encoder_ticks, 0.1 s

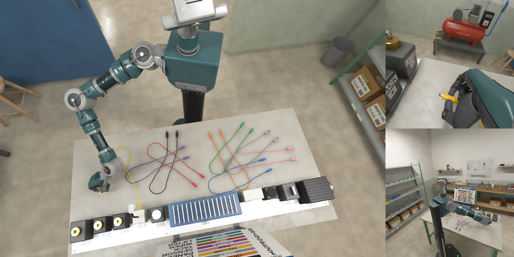R joints 56 55 -91 88 22 -71 149, 574 -365 54, 41 6 -91, 15 -99 0, 2, tips 18 34 106, 18 57 108, 7 45 63, -10 42 56, -22 41 51. Torso joints 806. Base. Camera 597 105 1142, -38 -6 -92, -18 98 1
2684,2672,1014,3053,2301,1244,3738,2,18,34,106,18,57,108,7,45,63,-10,42,56,-22,41,51,806,0,0,2048

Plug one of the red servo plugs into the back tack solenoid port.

2642,2751,1019,3114,2279,1255,3775,0,19,41,103,20,49,103,7,45,63,-10,43,56,-21,41,51,806,0,0,2048
